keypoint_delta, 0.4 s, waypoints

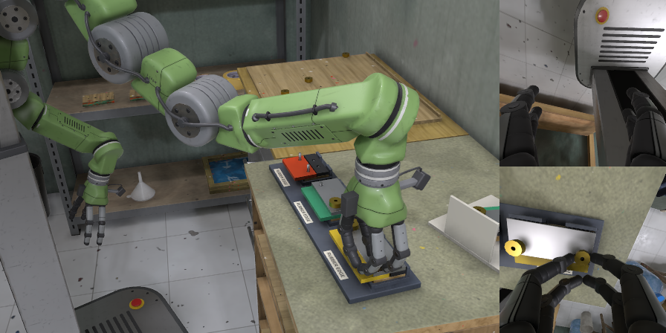R 156 542 631, 0 100 0, 43 0 -90, 21, tips 18 -19 147, 18 18 146, -18 7 144, -18 -8 143. L -524 913 1255, -36 91 -22, 53 0 -85, 126, tips 18 74 147, 18 -74 147, -18 -74 147, -18 74 147. Base. Camera 1465, -3 50 86, 100 5 0

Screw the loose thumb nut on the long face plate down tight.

R507497492477501486524500514t500498500i500504500m500509501r500492501 L500500500500500500500500500 B500500500
